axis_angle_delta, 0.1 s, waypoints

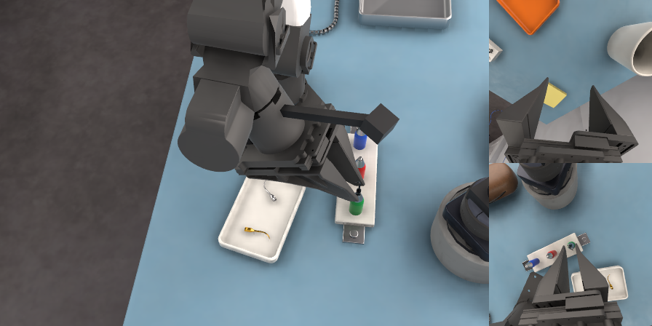R 93 -107 905, -28 41 -87, 82 57 0, 18. L 397 296 959, -3 2 -100, 0 100 2, 75. Camera 334 140 1470, -24 -50 -83, -85 52 -7

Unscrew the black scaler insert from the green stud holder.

right position: 0.1 0.1 0.1; rotation: -0.63 0.65 0.42 0.3; gripper: 0.0
